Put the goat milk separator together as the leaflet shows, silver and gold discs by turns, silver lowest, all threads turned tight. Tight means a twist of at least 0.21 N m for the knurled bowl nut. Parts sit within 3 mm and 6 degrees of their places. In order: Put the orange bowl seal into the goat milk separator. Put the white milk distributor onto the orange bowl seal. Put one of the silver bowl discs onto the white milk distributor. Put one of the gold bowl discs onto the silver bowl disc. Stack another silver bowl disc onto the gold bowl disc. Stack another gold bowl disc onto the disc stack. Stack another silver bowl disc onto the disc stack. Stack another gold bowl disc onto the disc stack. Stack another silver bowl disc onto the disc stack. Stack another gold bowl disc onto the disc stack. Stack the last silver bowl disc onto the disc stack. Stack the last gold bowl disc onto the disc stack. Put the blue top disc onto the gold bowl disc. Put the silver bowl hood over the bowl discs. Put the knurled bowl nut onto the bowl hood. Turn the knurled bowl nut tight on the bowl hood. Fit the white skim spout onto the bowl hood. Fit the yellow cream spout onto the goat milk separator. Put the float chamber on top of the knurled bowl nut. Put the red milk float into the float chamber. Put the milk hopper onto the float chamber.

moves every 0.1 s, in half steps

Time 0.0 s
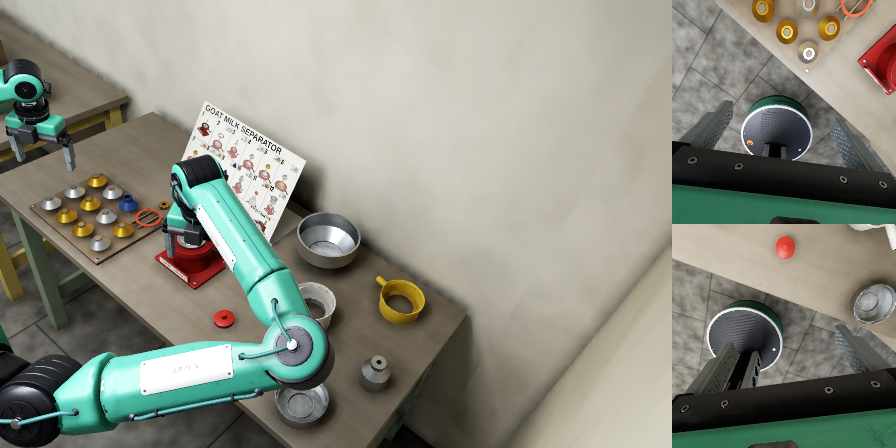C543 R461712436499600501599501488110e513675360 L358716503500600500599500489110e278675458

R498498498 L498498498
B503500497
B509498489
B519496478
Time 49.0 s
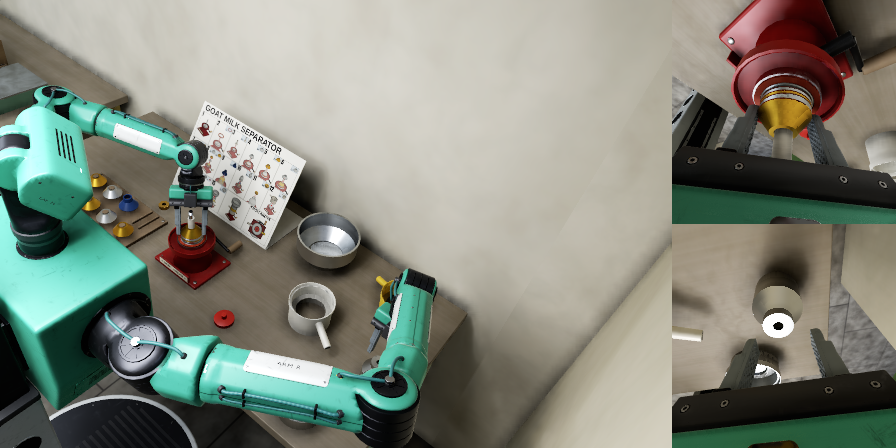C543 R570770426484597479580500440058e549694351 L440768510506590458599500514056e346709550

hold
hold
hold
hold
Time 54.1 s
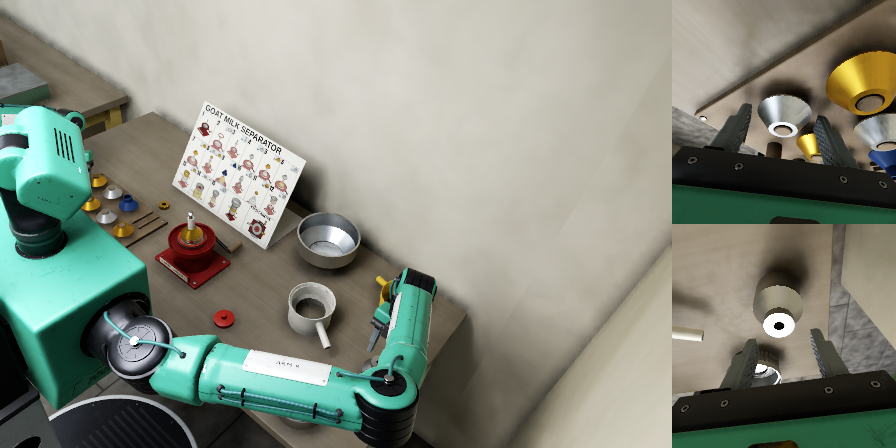C543 R569770426484597479580500440058e549694351 L340791562506591458599500514071e281708518

hold
L500498498500500500482
hold
hold
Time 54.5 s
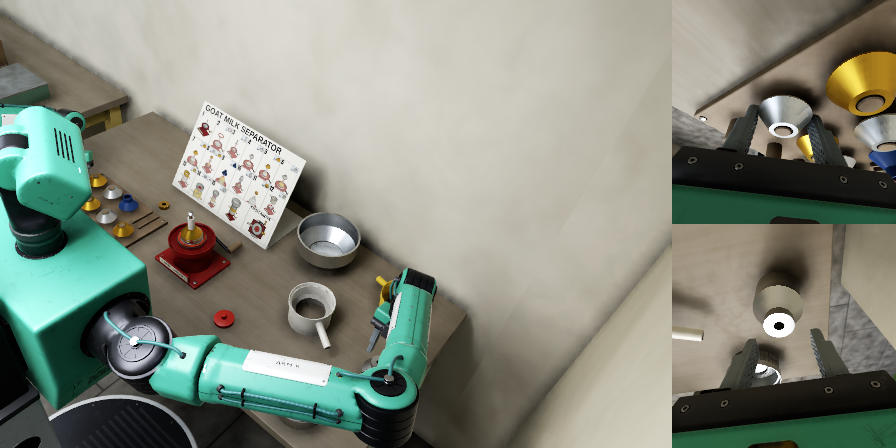C543 R569770426484597479580500440058e549694351 L340792562506591458599500514056e281708518

hold
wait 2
L500482498
L502464498
L511442492
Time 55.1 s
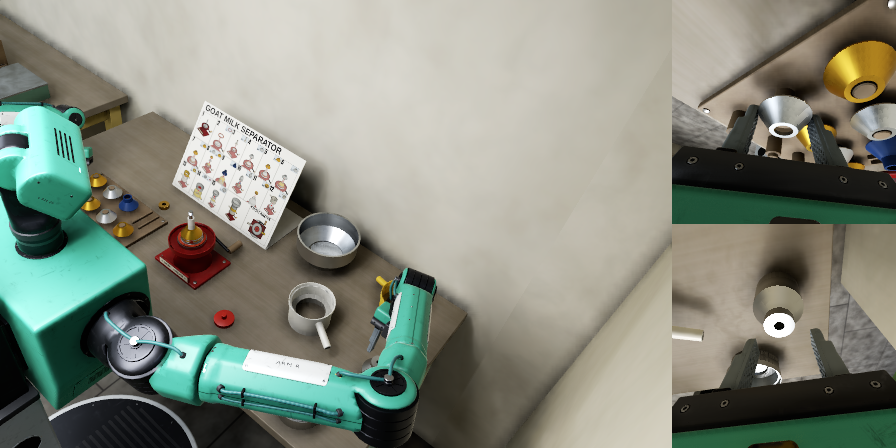C543 R569770426484597479580500440058e549694351 L340787562506591458599500514056e280708517

L528428482
L558422468
L585424454
L600430446
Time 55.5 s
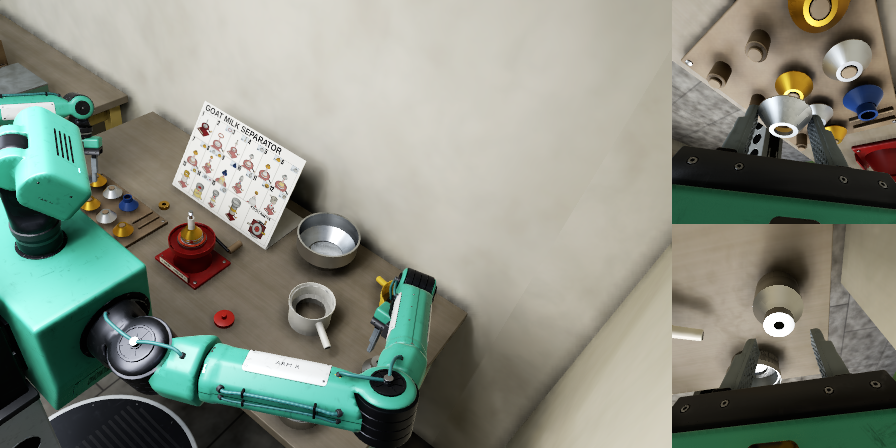C543 R569770426484597479580500440058e549694351 L354771555506591459599500514056e280707517

Re499500504 L602436444e533492534
L603440442
L607438441
L607444441
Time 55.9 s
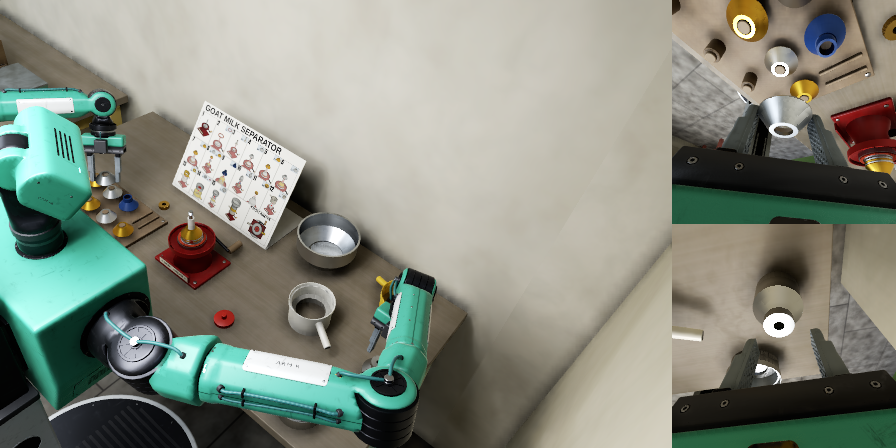C543 R569770426484597479580500440058e549694351 L376759543506591459599500514056e288705525

L605446444
L605444442
L605446442
L607448441e592476552
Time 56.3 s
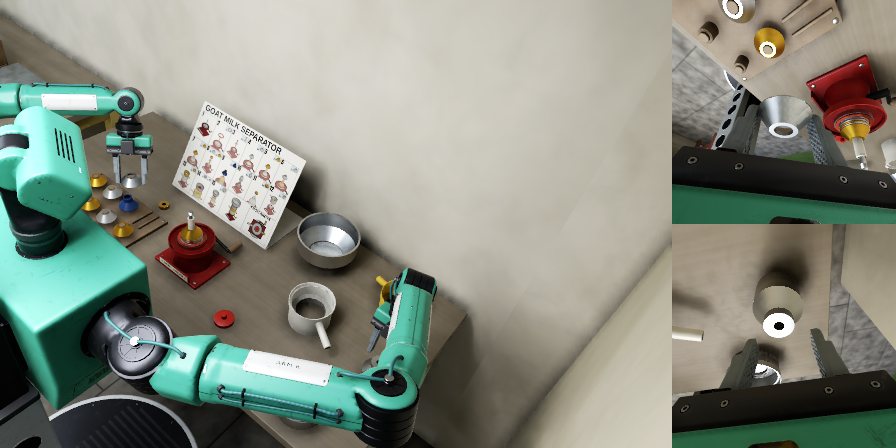C543 R569770426484597479580500440058e549694351 L398748531506591458599500514056e302703535

L607450441
L607452441
L609458439
L611468439
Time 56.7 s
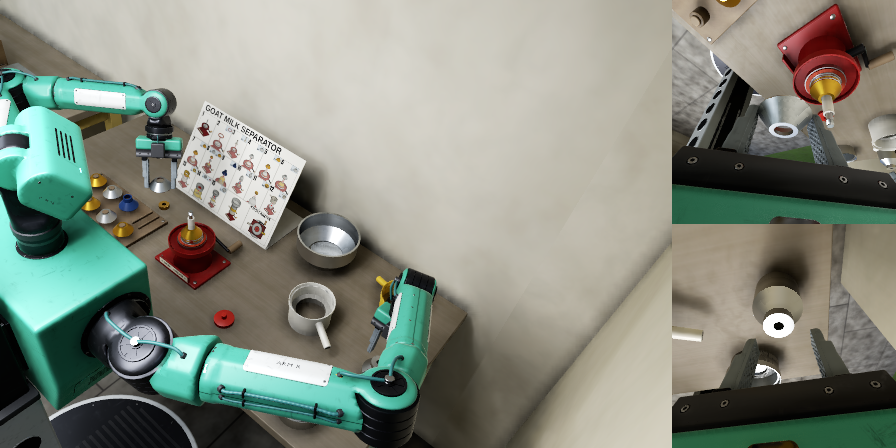C543 R569770426484597479580500440058e549694351 L422738519506591458599500514056e323698545

L609482441e619478527
L592510449
L569536461
L537548477
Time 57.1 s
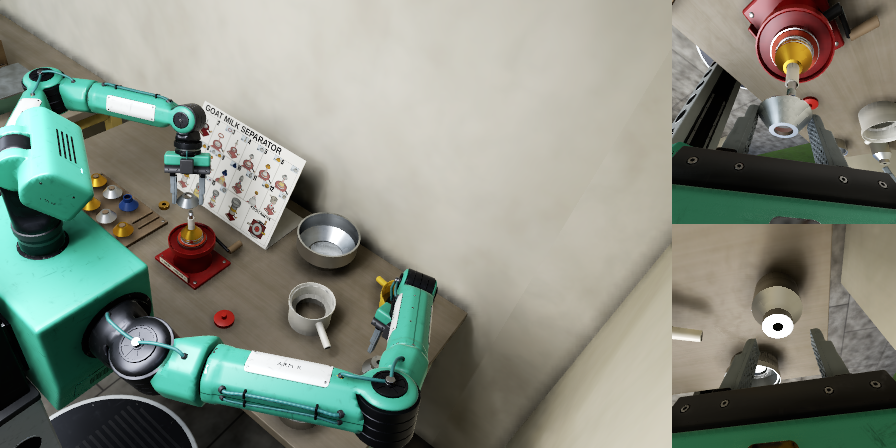C543 R570770426484597479580500440058e549694351 L440742509505591458599500514056e344696549

L513540492
L500522500
hold
hold
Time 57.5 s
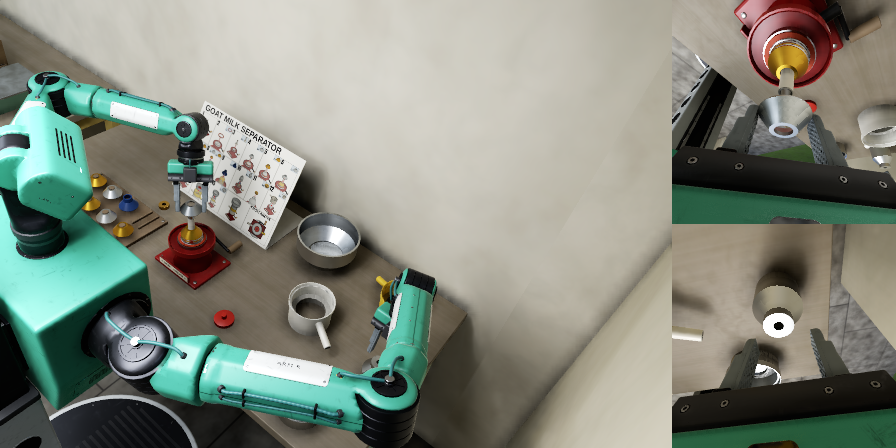C543 R570770426484597479580500440058e549694351 L441746509506591458599500514056e347699549

hold
hold
L496500499
L494500501
L494500501
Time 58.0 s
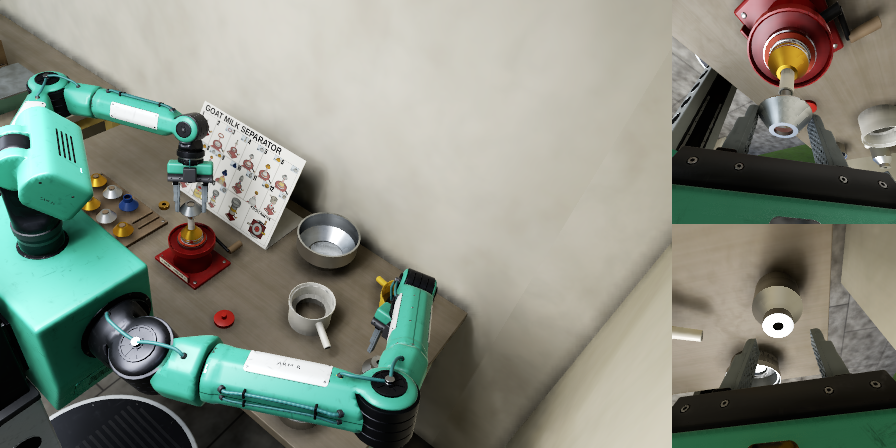C543 R570770426484597479580500440058e549694351 L441746509506591458599500514056e346699549

hold
hold
hold
L498512498
L498526498
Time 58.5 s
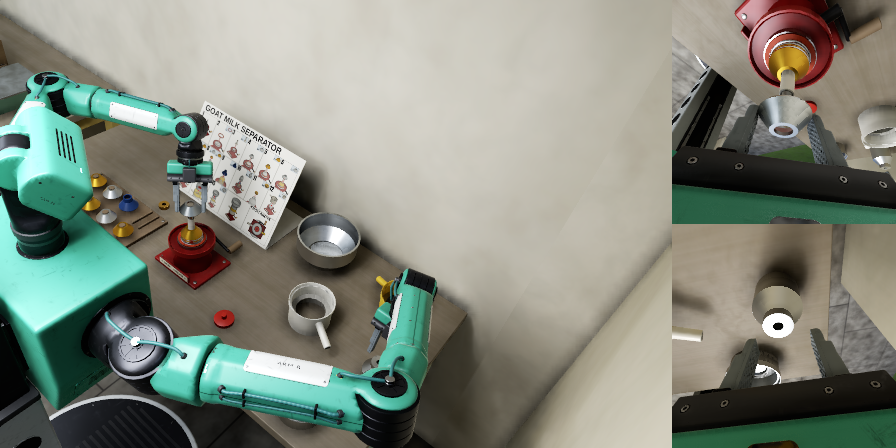C543 R570770426484597479580500440058e549694351 L441747509506591458599500514056e346699549

L496544499
L496556501
L496564501e504526501
L498562500e506522501
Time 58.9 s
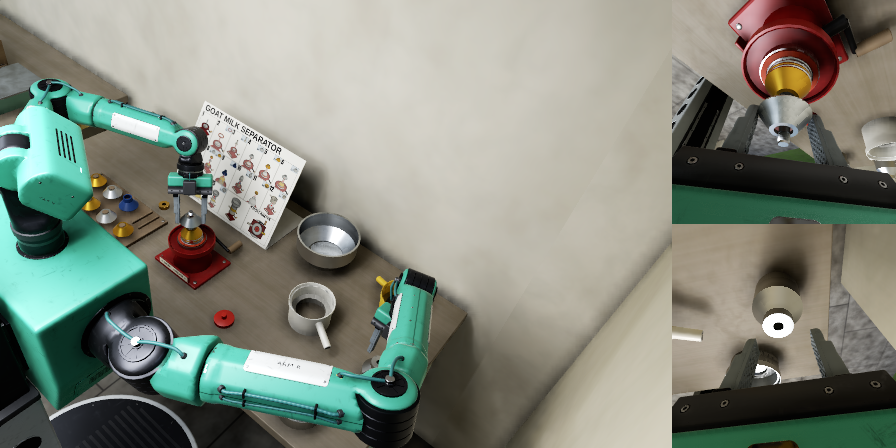C543 R570770426484597479580500440058e549693351 L441759509506591458599500514056e346704550

L498548498
L498534498
L498516498
L498506500500500500512
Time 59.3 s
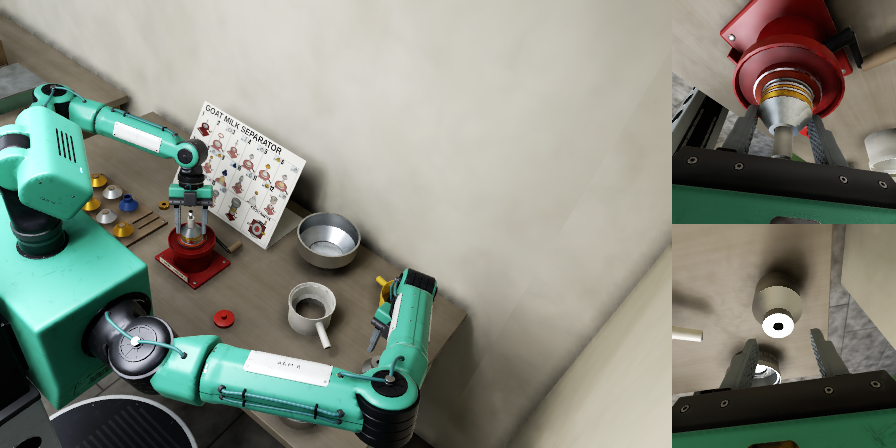C543 R570770426484597479580500440058e549694351 L441767509506591458599500514056e346707550

L498500500
hold
hold
hold
hold
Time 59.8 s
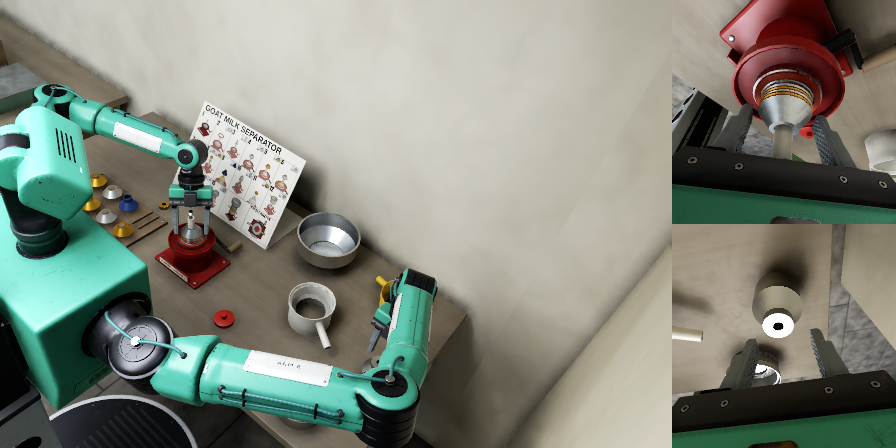C543 R570770426484597479580500440058e549694351 L441767509506591458599500514068e347707550

L497486508
L495470521
L493452537
L486442548
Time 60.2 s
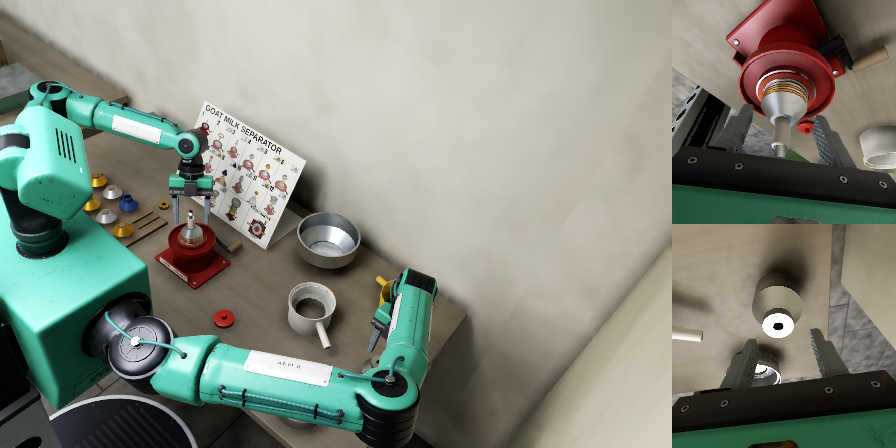C543 R570770426484597479580500440058e549694351 L440760515506591458599500514068e345705550

L463452555
L435470557500500500503e438484490
L405494557
L386512553
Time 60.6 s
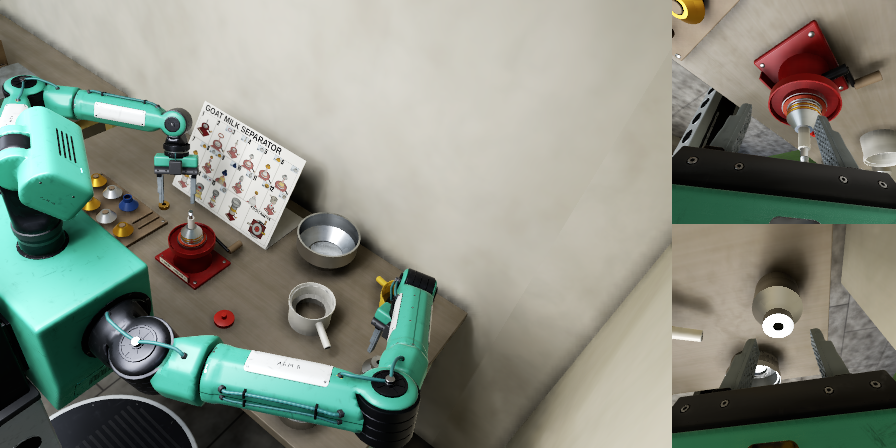C543 R570770426484597479580500440058e549694351 L425755527506591458599500514071e331702547

L377528549
L379534544
L379538542
L381538542
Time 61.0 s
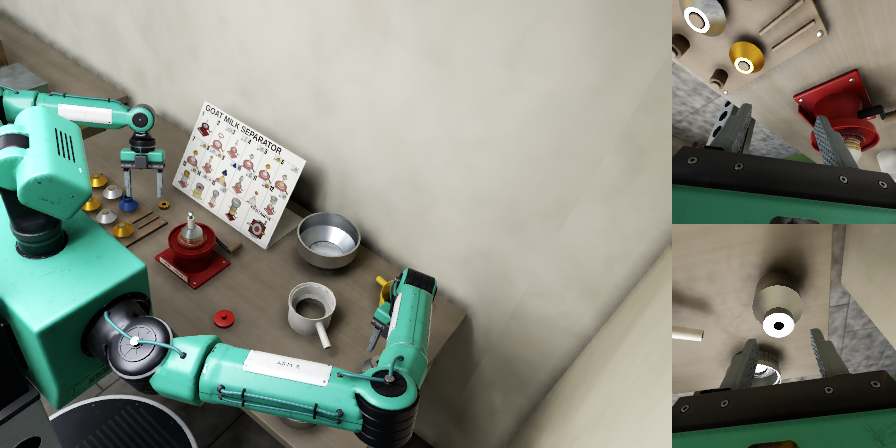C543 R569770426484597479580500440058e549694351 L399763536506590458599500514071e308706539

L380540540e419504452
L380542538e425500449
L382544538
L384546536
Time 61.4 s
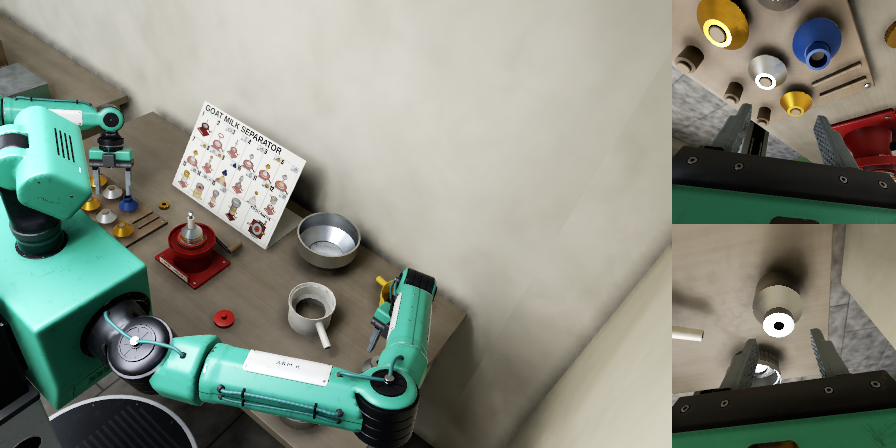C543 R569770426484597479580500440058e549694351 L375772545506590458599500514071e291707528

L389546533
L401544529
L428534522
L457524514
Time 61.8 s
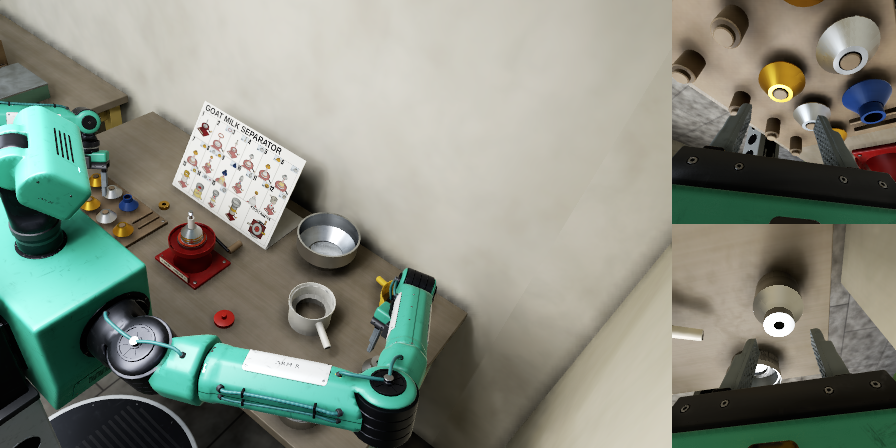C543 R569770426484597479580500440058e549694351 L356781550506590458599500514071e282707519

L480512505
hold
hold
hold
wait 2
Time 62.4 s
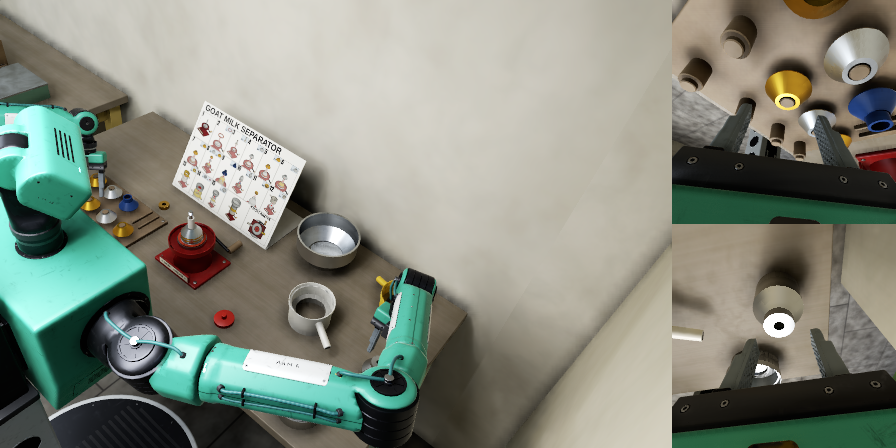C543 R569770426484597479580500440058e549694351 L355782551506591458599500514071e281707518

L504498497
hold
hold
hold
L500506498
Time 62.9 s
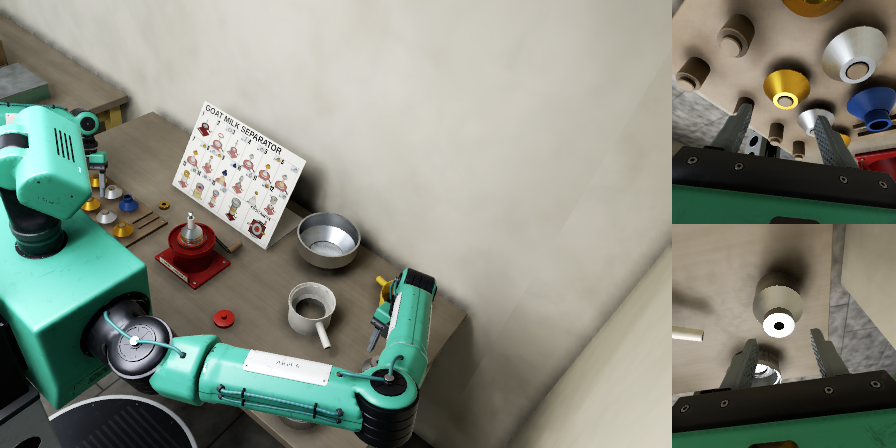C543 R569770426484597479580500440058e549694351 L355782551506591458599500514071e281707519

L498518498
L498532500
L498540500
L500534498
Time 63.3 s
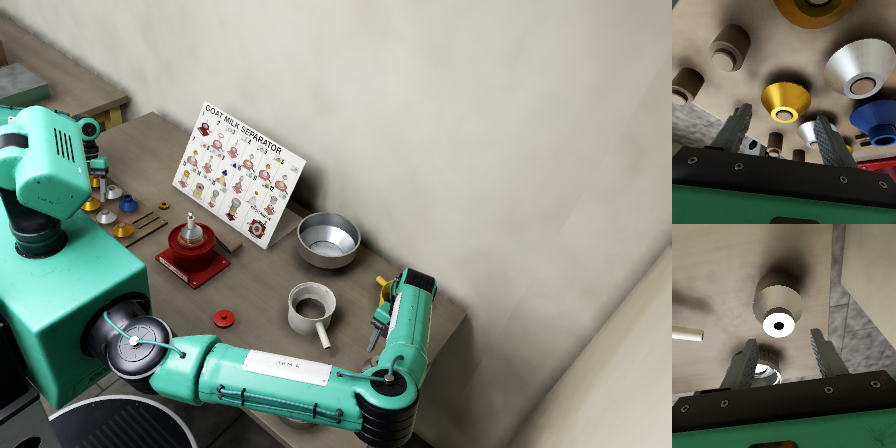C543 R569770426484597479580500440058e549694351 L355788551506591458599500514071e283708520

L500524498
L500512498
L500504498
hold
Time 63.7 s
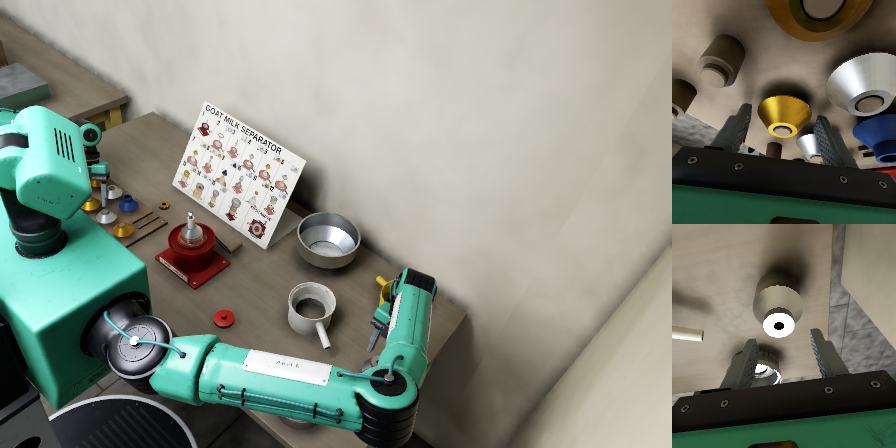C543 R569770426484597479580500440058e549694351 L355792551506591458599500514071e283709521

L498498498500500500482
hold
hold
hold
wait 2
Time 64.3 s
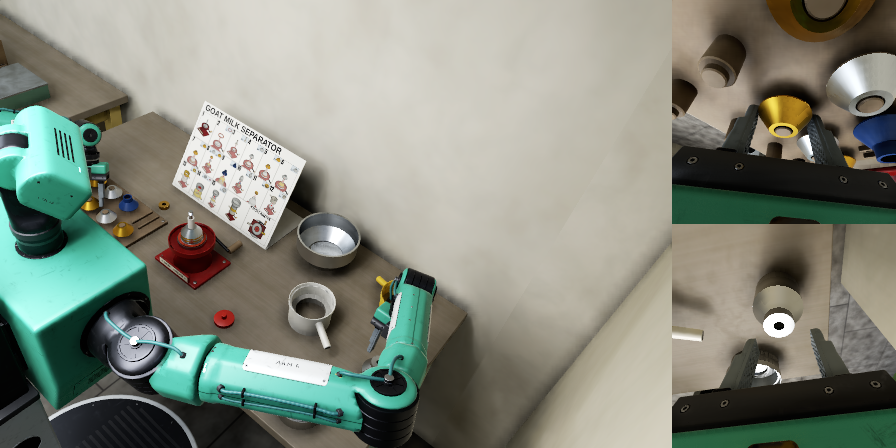C543 R569770426484597479580500440058e549694351 L355792551506591458599500514056e283709521

L500482498
L502460498
L515432492
L530412484
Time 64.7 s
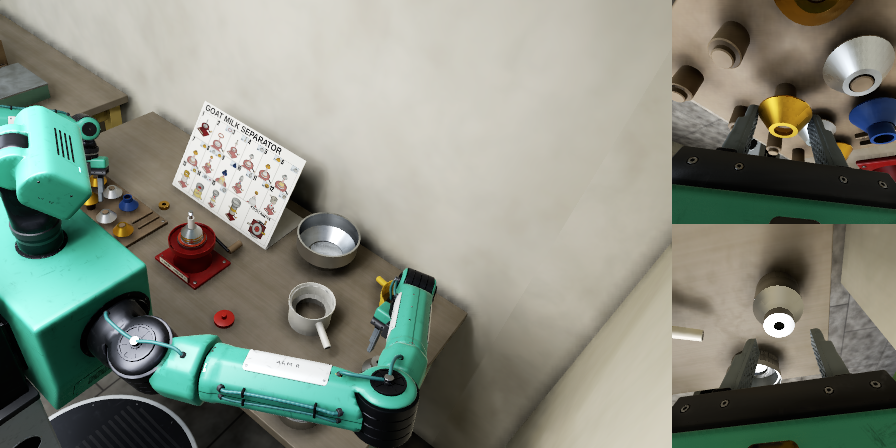C543 R569770426484597479580500440058e549694351 L356784550506591458599500514056e282708519

L557404472
L579406459
L594414451e540490539
L600420448500500500500e551488548
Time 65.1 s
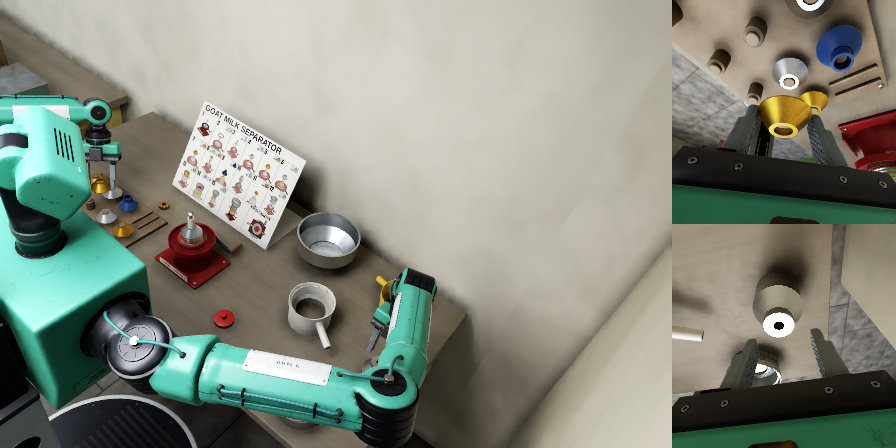C543 R569770426484597479580500440058e549693351 L372765543506591458599500514056e286706523

Re501500504 L604428448e561486552
L606434446e574486555
L608440445e580486556
L611444443e592482556
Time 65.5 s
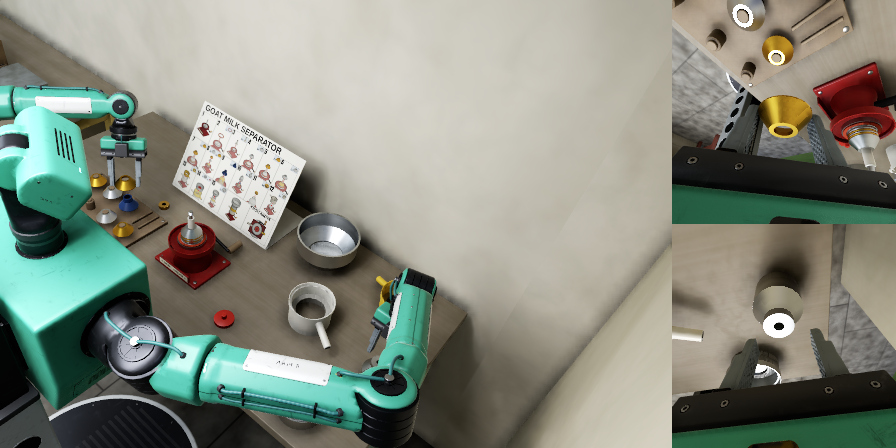C543 R569770426484597479580500440058e549694351 L394751532505591459599500514056e301703534

L613452443e604480555
L615458442e612474550
L617468440
L617478440
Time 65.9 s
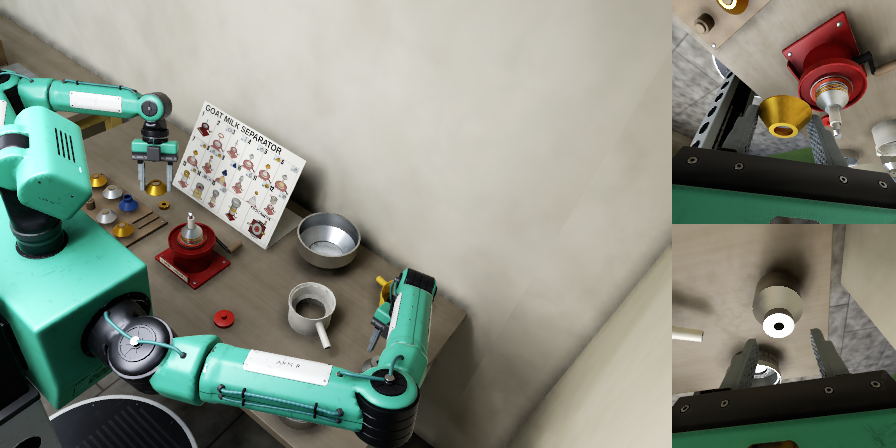C543 R569770426484597479580500440058e549694351 L419742520505591458599501514056e323698545

L611494443
L600512450
L568524467
L532530484
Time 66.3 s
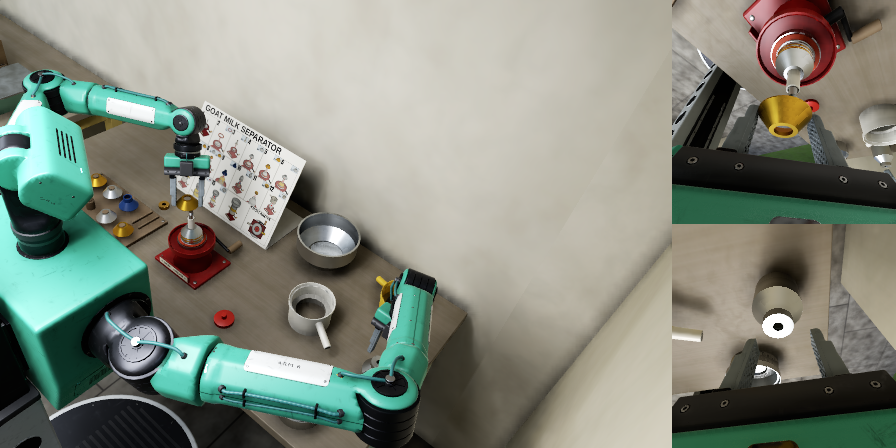C543 R570771426484597479580500440058e549694351 L440743510505591458599501514056e345698549

L507520495
L498508498e504496499
Le502496500
hold
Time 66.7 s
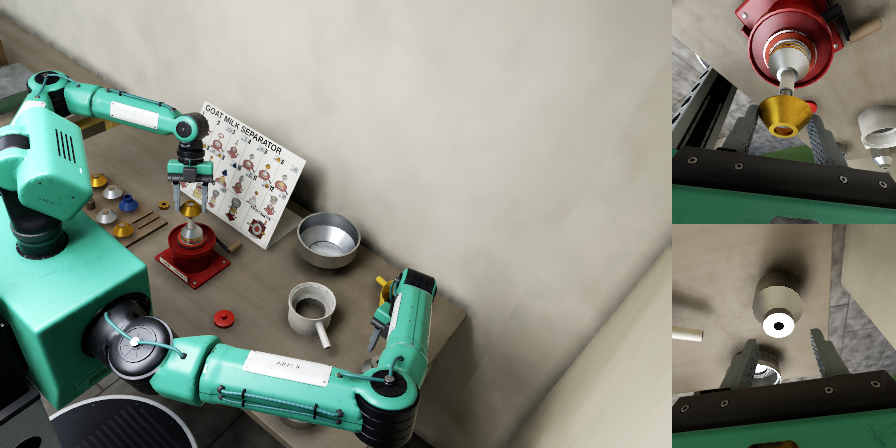C543 R569770426484597479580500440058e549694351 L441746509506591458599500514056e347698549

hold
hold
hold
L496498501
L494498501
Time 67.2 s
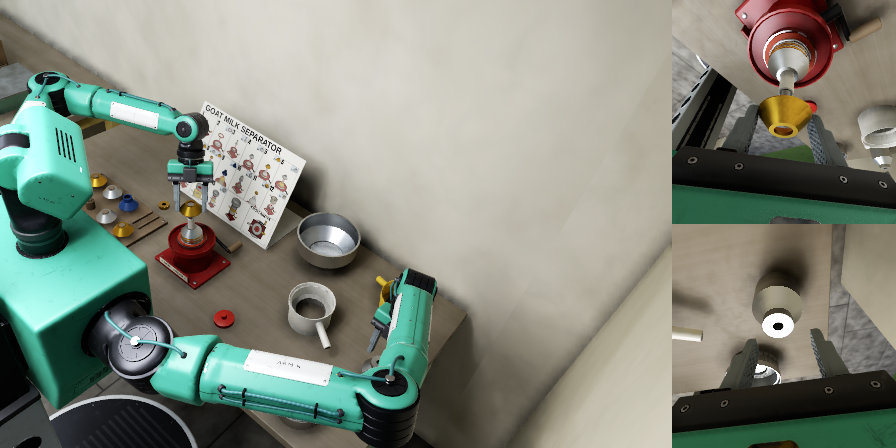C543 R570770426484597479580500440058e549693351 L441746509506591458599500514056e346699549

hold
hold
hold
L498510498
L498526498
